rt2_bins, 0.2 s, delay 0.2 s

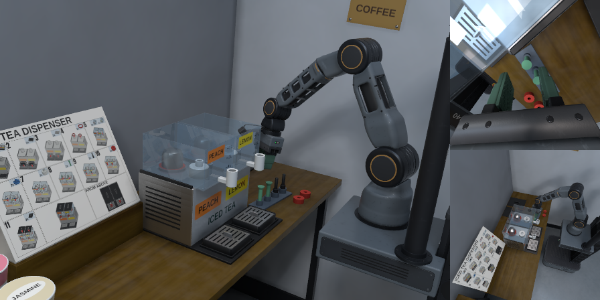R 484 -48 166, 11 18 -98, 87 -50 0, 42. Base. Camera -188 1323 733, 49 -81 -33, -85 -53 6

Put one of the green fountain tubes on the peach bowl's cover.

0 128 128 120 128 129 128 142 128 128 128
